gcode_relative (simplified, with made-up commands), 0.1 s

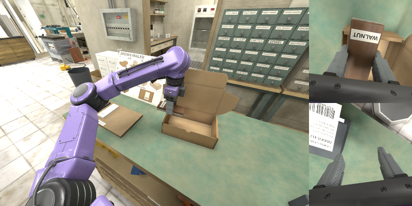R 371 -201 147, 0 0 -100, -70 71 0, 66. L 505 223 137, -1 1 -100, 98 18 0, 47. Base. Head 35 36. Camera 122 50 467, 66 46 -59, 57 -82 0

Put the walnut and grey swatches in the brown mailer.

T2 G91 G1 X2.2 Y-20.2 Z-0.1 A0.0 B0.2 C0.7 S41.6
